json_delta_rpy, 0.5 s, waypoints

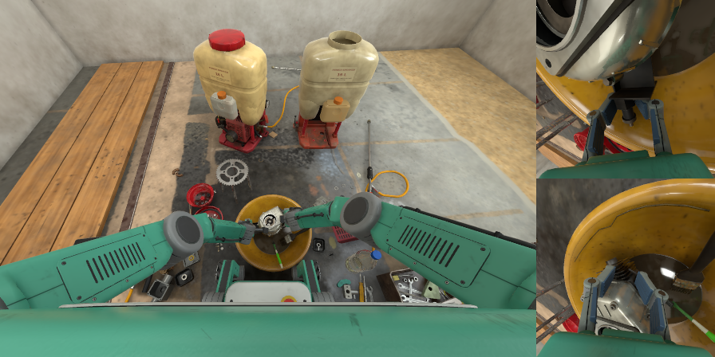R 464 -90 107, 40 9 -91, -91 -11 -40, 35. L 426 94 81, 41 1 -91, -90 -16 -41, 22. Base. Head 0 57. Camera 112 0 1007, 54 0 -84, 0 -100 0

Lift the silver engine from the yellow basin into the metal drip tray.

{"right": {"position": {"x": -4.4, "y": 19.5, "z": 34.1}, "rotation": {"roll": 2.0, "pitch": 0.1, "yaw": -0.5}}, "left": {"position": {"x": 1.2, "y": -17.7, "z": 38.2}, "rotation": {"roll": -1.5, "pitch": -0.3, "yaw": -0.8}, "grip": 0.00}, "base": {"forward": 0.1, "left": 0.0, "turn_left": 0.0}}
